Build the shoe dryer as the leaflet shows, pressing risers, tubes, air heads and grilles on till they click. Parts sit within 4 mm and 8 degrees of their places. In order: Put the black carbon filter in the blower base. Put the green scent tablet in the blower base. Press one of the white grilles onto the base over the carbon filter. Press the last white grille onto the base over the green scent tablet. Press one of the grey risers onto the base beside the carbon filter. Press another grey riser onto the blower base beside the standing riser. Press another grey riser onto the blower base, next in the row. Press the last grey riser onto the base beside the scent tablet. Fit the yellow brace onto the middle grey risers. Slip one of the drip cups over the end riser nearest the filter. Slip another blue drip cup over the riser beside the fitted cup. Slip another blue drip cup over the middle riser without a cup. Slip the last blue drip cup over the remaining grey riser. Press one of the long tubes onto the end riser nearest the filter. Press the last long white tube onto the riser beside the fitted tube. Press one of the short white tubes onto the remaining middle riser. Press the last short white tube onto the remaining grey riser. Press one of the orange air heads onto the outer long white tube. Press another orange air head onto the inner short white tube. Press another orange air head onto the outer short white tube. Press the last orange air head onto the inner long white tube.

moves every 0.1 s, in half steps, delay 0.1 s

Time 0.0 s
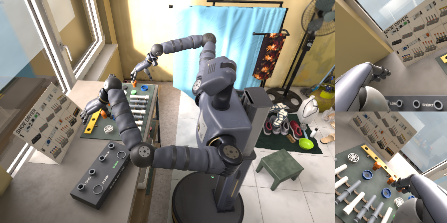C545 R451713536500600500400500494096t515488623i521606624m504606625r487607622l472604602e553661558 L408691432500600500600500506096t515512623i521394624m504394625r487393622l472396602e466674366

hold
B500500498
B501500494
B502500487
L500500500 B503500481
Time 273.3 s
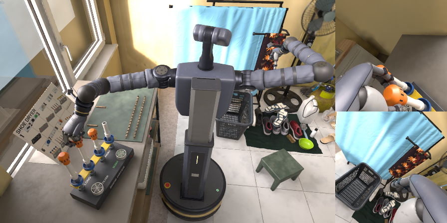C545 R665704562500600500513500599096t515488623i521606624m504606625r487607622l472604602e667651458 L391693402500600500563500578034t516477624i524428625m506428625r490457556l478458551e403685485

L500512500
hold
hold
L500500500498500499500
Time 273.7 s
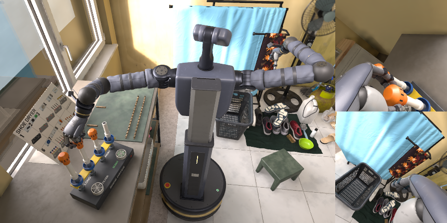C545 R665704562500600500513500599096t515488623i521606624m504606625r487607622l472604602e667651458 L391695402500600500563500578034t516477624i524428625m506428625r490457556l478458551e402685486

hold
hold
L502474501
L502450504
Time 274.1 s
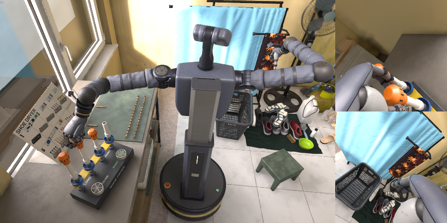C545 R665704562500600500513500599096t515488623i521606624m504606625r487607622l472604602e667651458 L391695402500600499563500578034t516477624i524428625m506428625r490457556l478458551e402685487

L507440526498502499500
L512442552496502500500
L518462580494502499500
L522488596494502499500
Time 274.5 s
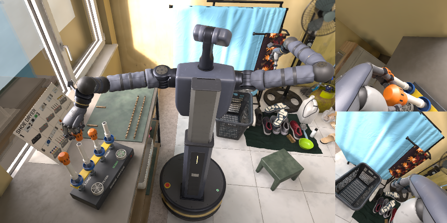C545 R665704562500600500513500599096t515488623i521606624m504606625r487607622l472604602e667651458 L392684407501600498563501577034t516477624i524428625m506428625r490457556l478458551e402683487

L527502600501500498500
L533508594507500500500
L542520583507500500500
L552536572507498500500
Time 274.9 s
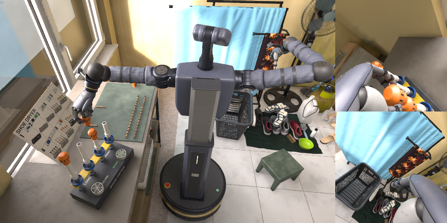C545 R665704562500600500513500599096t515488623i521606624m504606625r487607622l472604602e667651458 L398683428501600497564502577034t516477624i524428625m506428625r490457556l478458551e402679509

L547548560504498500500
L535554546
L521550527
L510540511
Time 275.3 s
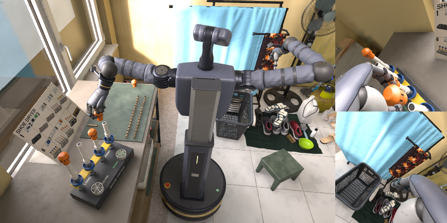C545 R665704562500600500513500599096t515488623i521606624m504606625r487607622l472604602e667651458 L407692441500600500563500578034t516477624i524428625m506428625r490457556l478458551e406674527

L502524501
hold
L500500500
hold
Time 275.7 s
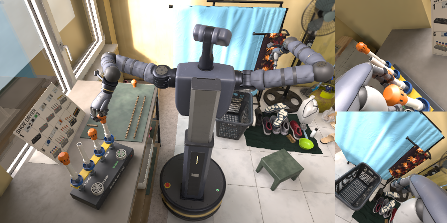C545 R665704562500600500513500599096t515488623i521606624m504606625r487607622l472604602e667651458 L409698442500600500563500578034t516477624i524428625m506428625r490457556l478458551e408673532

hold
hold
L500502500
L500504500
L501508503
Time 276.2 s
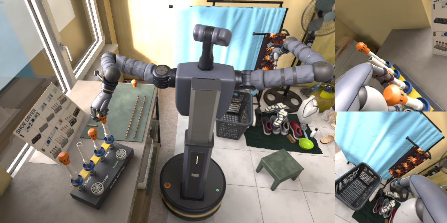C545 R665704562500600500513500599096t515488623i521606624m504606625r487607622l472604602e667651458 L409698443500600500563500578034t516477624i524428625m506428625r490457556l478458551e408673532

L501510503
L500512500
L500512500
L500512500
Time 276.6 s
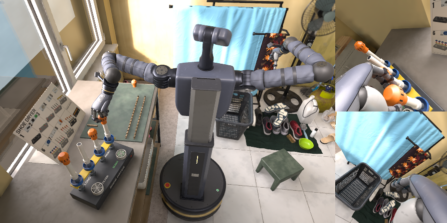C545 R665704562500600500513500599096t515488623i521606624m504606625r487607622l472604602e667651458 L409701443500600500563500578034t516477624i524428625m506428625r490457556l478458551e409673533

L500510500
L500510500
L500512500
L500514500
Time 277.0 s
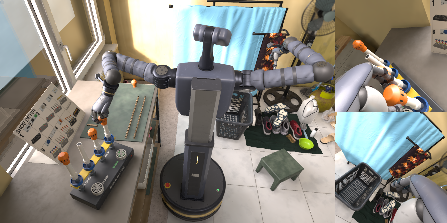C545 R665704562500600500513500599096t515488623i521606624m504606625r487607622l472604602e667651458 L409703443500600500563500578034t516477624i524428625m506428625r490457556l478458551e409673534

L500516500
L498500499
hold
hold
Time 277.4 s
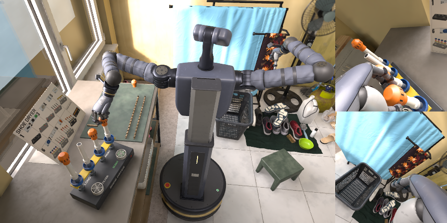C545 R665704562500600500513500599096t515488623i521606624m504606625r487607622l472604602e667651458 L409704443500600500563499578034t516477624i524428625m506428625r490457556l478458551e409673534

L502494501
hold
hold
L500498500t502469489i497517495m499515494r500500501l500500501
L500504500t505455479i497525492m499522490
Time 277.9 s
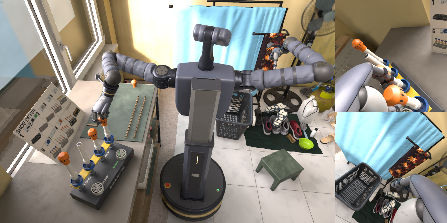C545 R665704562500600500513500599096t515488623i521606624m504606625r487607622l472604602e667651458 L409703443500600500563500578034t516477624i524429625m506428625r490457556l478458551e409673534

L502508501t505454478
L502512501t506453478i497527491m499524490l501500500
L500516500r500500499
L498518499t506454477
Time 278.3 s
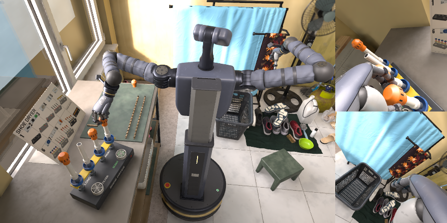C545 R665704562500600500513500599096t515488623i521606624m504606625r487607622l472604602e667651458 L409704443500600500563500578032t515476624i525429625m505429625r490457557l478458552e410673534

L500520500
L500524500
L500528500
L498532499
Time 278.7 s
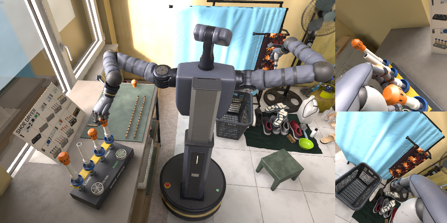C545 R665705562500600500513500599096t515488623i521606624m504606625r487607622l472604602e667651458 L409705443499600499563501578032t515476624i525430625m505429625r490457556l478458551e410672535

L498536499
L495500497500500500500
L498496499501500498500
hold
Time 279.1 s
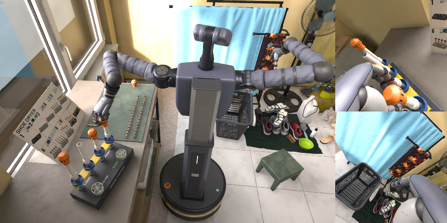C545 R665705562500600500513500599096t515488623i521606624m504606625r487607622l472604602e667651458 L409706443499600499563501578032t515477624i525430625m505429625r490457556l478458551e410672535

Li496524491m501522490
hold
hold
L500498500503500499500t503463485i497519494m499518493
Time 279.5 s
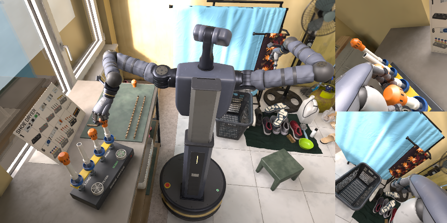C545 R665704562500600500513500599096t515488623i521606624m504606625r487607622l472604602e667651458 L409706443500600499563501578032t516477624i525430625m506429625r490457556l478458551e410672535

L500496500t501486497i499507499m499506498
L500496500500500500500t500501500i500499500m500499500
Lt500502500i500498500m500498500
Lt500502500i500497500m500497500
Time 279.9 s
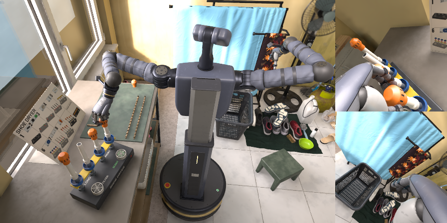C545 R665704562500600500513500599096t515488623i521606624m504606625r487607622l472604602e667651458 L409705443500600500563500578036t516479624i525428626m506428625r490457556l478458551e410672534

L502494501t500503500i500496500m500496500
L500476500t500511500i499490500m500490500r500502503l501502502
L499456502500502500500t500505500i499495500m501494500r500503504l500501503
L491454511503512499500t500506500i499494500m501493500r500501505l501502506
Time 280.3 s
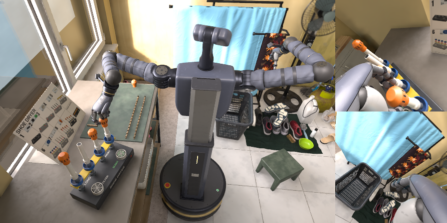C545 R665704562500600500513500599096t515488623i521606624m504606625r487607622l472604602e667651458 L409702443500600500563500578050t515486624i525421626m506420625r490458558l479459552e409673534

L482466522504524498500i499498500m501499500r500501503l500501505
L475488529507532497500t500501500r500500502l500500503
L473510532507536497500m500501500r500500502l500500502
L471522531507536497500r500500502
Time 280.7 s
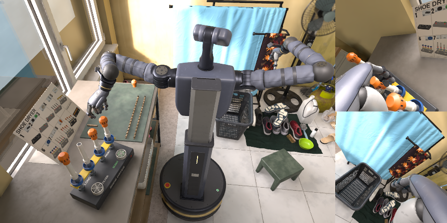C545 R665704562500600500513500599096t515488623i521606624m504606625r487607622l472604602e667651458 L405696448502600503576497565055t515488624i524418626m507418625r490460562l478460557e408673532

L472526534507536497500r500500502
L473530535507536497500r500500502l501500501
L477532537507536497500r500500502
L480534544506536499500r500500502
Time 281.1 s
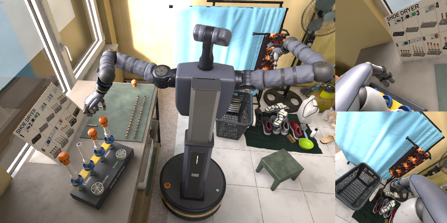C545 R665704562500600500513500599096t515488623i521606624m504606625r487607622l472604602e667651458 L399702456506600507591492541055t515488624i523418626m506418625r490459564l479461559e410671534

L483538550507536500500
L487540555507536500500
L491542560506536499500
L495544565506536499500
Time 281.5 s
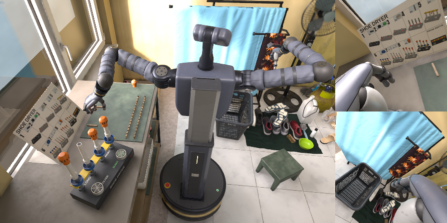C545 R665704562500600500513500599096t515488623i521606624m504606625r487607622l472604602e667651458 L395711467509599509598490514055t515488624i523418626m506418625r490460566l479460559e413668539

L496546571506536499500
L498548574504536500500
L501550578506536501500
L506552581506536501500
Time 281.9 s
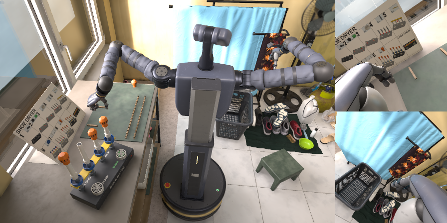C545 R665704562500600500513500599096t515488623i521606624m504606625r487607622l472604602e667651458 L395721483512599510599489487055t515488624i523418626m506418625r490460566l479460559e419664547

L508552585504536500500
L510552589504536500500
L512552590505536503500
L514550591505536503500
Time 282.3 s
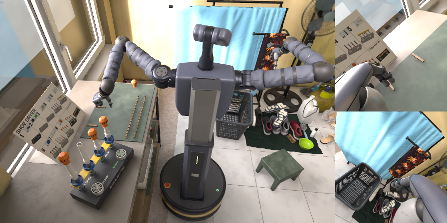C545 R665704562500600500513500599096t515488623i521606624m504606625r487607622l472604602e667651458 L397733501514598510591491460055t515488624i523418626m506418625r490460566l479460559e426661555

L514548594505536503500
L516544595505536503500
L519540597503534502500
L521536598502534504500
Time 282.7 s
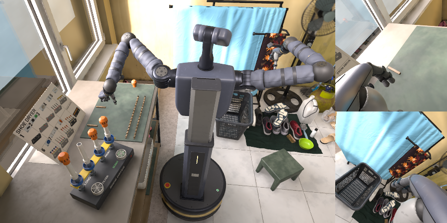C545 R665704562500600500513500599096t515488623i521606624m504606625r487607622l472604602e667651458 L400743522515598509577494437055t515488624i523418626m506418625r490460566l479460559e435659562

L523532599502536504500
L524528598502536504500
L526522599503536507500
L527516600503536507500
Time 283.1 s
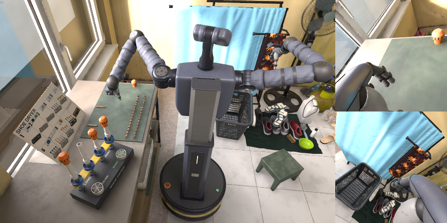C545 R665704562500600500513500599096t515488623i521606624m504606625r487607622l472604602e667651458 L405750543514599506558497418055t515488624i523418626m506418625r490460566l479460559e446659570

L531510602501536506500
L535504599500536507500e569492522
L535500599500536507500e567492518
L535496599499536509500e569494515
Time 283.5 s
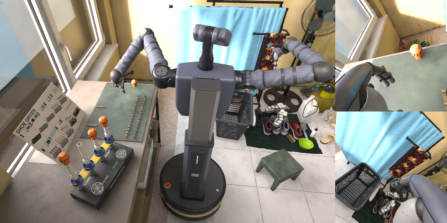C545 R665704562500600500513500599096t515488623i521606624m504606625r487607622l472604602e667651458 L412752565510599503533500406055t515488624i523418626m506418625r490460566l479460559e461659575

L536494598499536509500e570494513
L537496599500534507500e562500510
L537500599500534507500e556508509
L534508589500532507500e541514507
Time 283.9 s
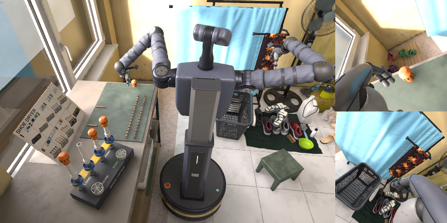C545 R665704562500600500513500599096t515488623i521606624m504606625r487607622l472604602e667651458 L420751587505600500507500400055t515488624i523418626m506418625r490460566l479460559e475658578

L528516576500528507500e533518507
L520522555501518506500e517520506
L512526533501510503500
L505516515502506501500
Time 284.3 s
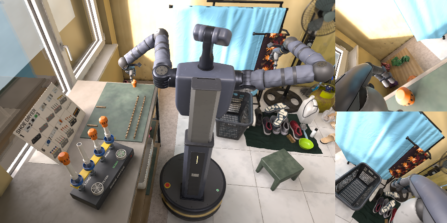C545 R665704562500600500513500599096t515488623i521606624m504606625r487607622l472604602e667651458 L425755601501600500489500401055t515488624i523418626m506418625r490460566l479460559e482662580

L501506503
hold
hold
L501510498
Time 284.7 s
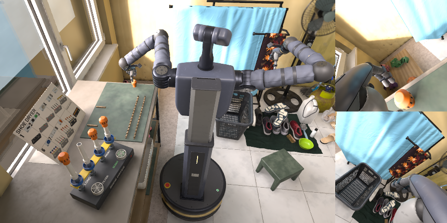C545 R665704562500600500513500599096t515488623i521606624m504606625r487607622l472604602e667651458 L426757603500600500487500401055t515488624i523418626m506418625r490460566l479460559e482664580

L504524498
L503534499
L500536500t500496500i500504500m500504500
L500534500t500488500i500512500m500512500
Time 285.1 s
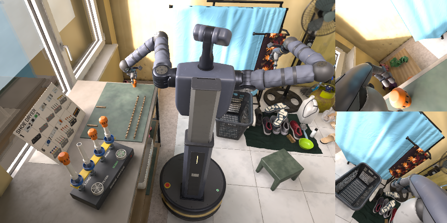C545 R665704562500600500513500599096t515488623i521606624m504606625r487607622l472604602e667651458 L426762602500600500487500401055t515488624i523418626m506418625r490460566l479460559e482667581

L500526500i500512500m500512500
Lt500496500i500501500m500501500
L499504497t500490498i500503499m500503499r500500498l500500499
Lt501482496i499507498m500507497r500500497l500500497
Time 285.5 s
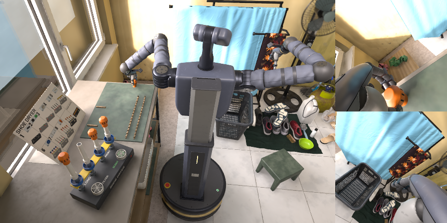C545 R665704562500600500513500599096t515488623i521606624m504606625r487607622l472604602e667651458 L426766602500600500487500401038t515480624i524426626m506426625r490460566l479460559e481671581

Lt501480495i499511498m499511497
Lt502480495i499511498m499512497r500500497
L500500500r500500497l501499498
Ll501499498
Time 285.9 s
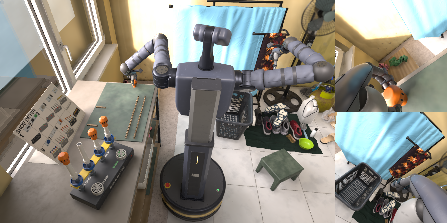C545 R665704562500600500513500599096t515488623i521606624m504606625r487607622l472604602e667651458 L426766602500600500487500401034t515477624i524428625m506428625r490460562l479460556e481671581

Lr500500497l501499498
L500496500m500510497l500500498
L498476499r500499497l500500498e502476497
L496450495e504458493
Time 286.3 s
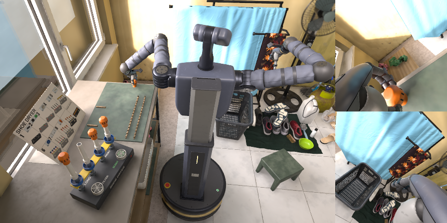C545 R665704562500600500513500599096t515488623i521606624m504606625r487607622l472604602e667651458 L426766602500600500487500401034t515477624i524428625m506428625r490460559l479459554e481671581

L488428478500496500500t501480495r500499498l500499498e502446489
L478418460500494500500
L469416448500494500500
L464420440500492500500r499499499
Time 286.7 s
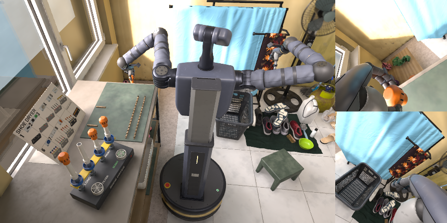C545 R665704562500600500513500599096t515488623i521606624m504606625r487607622l472604602e667651458 L423750596500600500490500400034t515477624i524428625m506428625r490459557l478459552e481661579

L463424434499490497500
L461428433499490497500e471452479
L461428433501492498500e467452477
L461428431500492500500e467458477
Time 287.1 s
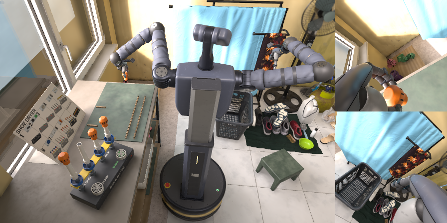C545 R665704562500600500513500599096t515488623i521606624m504606625r487607622l472604602e667651458 L415734582501600501497501400034t515477624i524428625m506428625r490458556l478458551e477650576

L461430431500492500500e468462475
L461430431499490497500e467464474
L464430430499490497500e468466473
L464430430500490500500e469466471
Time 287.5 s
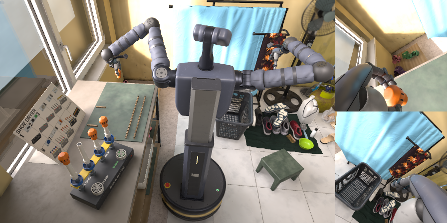C545 R665704562500600500513500599096t515488623i521606624m504606625r487607622l472604602e667651458 L406718567501600502504501400034t515477624i524428625m506428625r490458556l478458551e470642570

L465430428498488499500e469468471
L468430430498488499500
L473438434498488499500
L480446441498488499500
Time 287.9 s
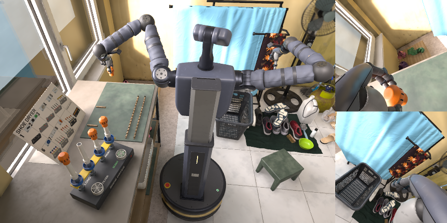C545 R665704562500600500513500599096t515488623i521606624m504606625r487607622l472604602e667651458 L399703552502600502513501401034t515477624i524428625m506428625r490458556l478458551e463634564

L487456452498490499500
L495468466497492501500
L499484483497494501500
L500496496498498499500
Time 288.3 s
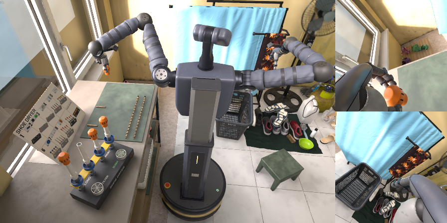C545 R665704562500600500513500599096t515488623i521606624m504606625r487607622l472604602e667651458 L397694542502600500520500402034t515477624i524428625m506428625r490458556l478458551e460631560

hold
hold
hold
B495500500
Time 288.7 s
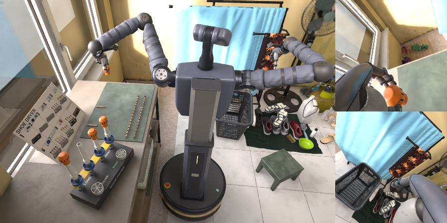C545 R665704562500600500513500599096t515488623i521606624m504606625r487607622l472604602e667651458 L397694542502600500520499402034t515477624i524428625m506428625r490458556l478458551e460631560

L500500500 B487500500
B478500500
B469500500
B460500499
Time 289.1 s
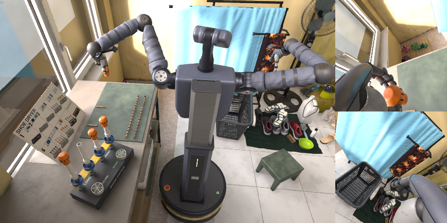C545 R664705556500600500513500599096t515488623i521606624m504606625r487607622l472604602e666651453 L396694537502600499520499402034t515477624i524428625m506428625r490458556l478458551e459631555

B453500499
B447500499
B441500499
B436500499
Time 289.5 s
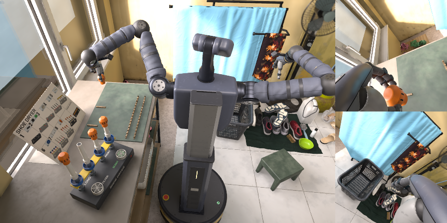C545 R661704534500600500513500599096t515488623i521606624m504606625r487607622l472604602e664651433 L394694515502600500520499402034t515477624i524428625m506428625r490458556l478458551e457631535

B433500499
B432500499
B431500499
B431500499
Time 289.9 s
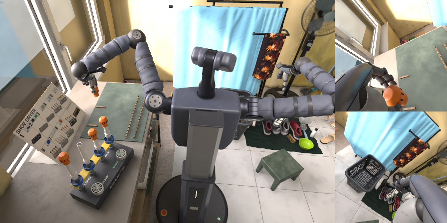C545 R658704504500600500514500599096t515488623i521606624m504606625r487607622l472604602e660651405 L390694486502600500520499402034t515477624i524428625m506428625r490458556l478458551e453631507

B433500499
B436500499
B440500499
B445500499
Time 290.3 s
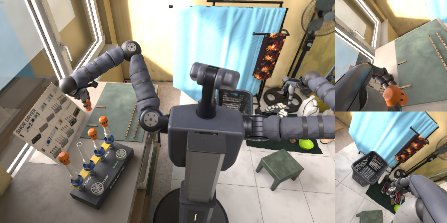C545 R654704475500600500514500599096t515488623i521606624m504606625r487607622l472604602e656651375 L386694458502600500519500402034t515477624i524428625m506428625r490458556l478458551e450631478

B452500499
B459500499
B467500500
B476500500
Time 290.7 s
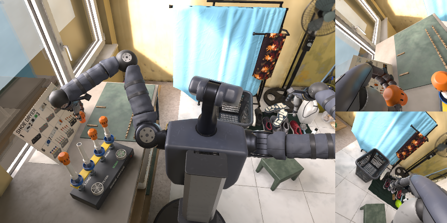C545 R651704455500600500514500599096t515488623i521606624m504606625r487607622l472604602e653651354 L383694438502600500519500402034t515477624i524428625m506428625r490458556l478458551e447631457

B485500500
hold
hold
hold
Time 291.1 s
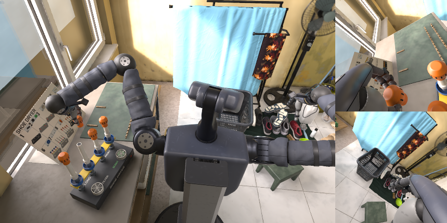C545 R651704450500600500514500599096t515488623i521606624m504606625r487607622l472604602e652651346 L383694433502600500519500402034t515477624i524428625m506428625r490458556l478458551e446631450

L499486483 B499500500
L499470457500498500500
L502458433500492504500
L510454419499488506500
